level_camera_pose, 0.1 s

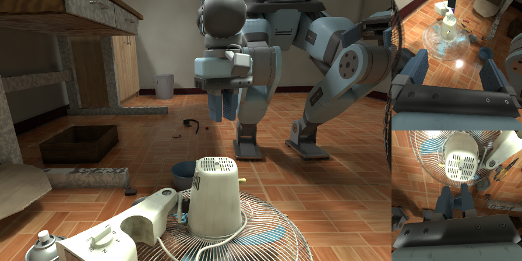R 49 107 445, 0 100 0, -95 0 -32, 18. L 414 -32 613, -86 42 -31, -35 -3 94, 94. Camera 471, -1 30 95, 100 2 0
R512527361500600500405500468018 L604492403414542469465497594094

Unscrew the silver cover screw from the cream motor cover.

R512528361500600500405500468018 L604493403
